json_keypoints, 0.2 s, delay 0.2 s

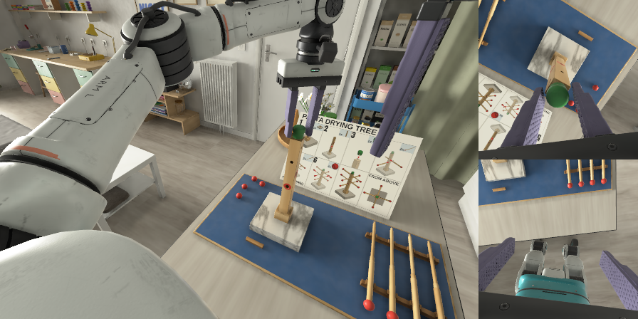R 372 22 509, 0 0 -100, 0 -100 0, 128. L 577 296 367, 0 0 -100, -80 60 0, 42. Base. Head 45 36. Camera 132 62 625, 57 57 -59, 71 -71 0
{"right": {"points": [371.8, 21.5, 629.1, 371.9, 95.6, 509.2, 371.8, -52.4, 509.1]}, "left": {"points": [576.8, 295.5, 486.9, 552.1, 314.4, 366.9, 601.9, 276.9, 366.9]}, "base": [0.0, 0.0, 0.000], "head": [0.787, 0.627]}

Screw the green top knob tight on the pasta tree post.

{"right": {"points": [371.8, 21.4, 629.6, 371.8, 95.4, 509.7, 371.7, -52.6, 509.5]}, "left": {"points": [576.3, 295.1, 486.7, 546.4, 289.2, 366.5, 607.5, 301.2, 366.8]}, "base": [-0.1, 0.0, 0.000], "head": [0.788, 0.629]}
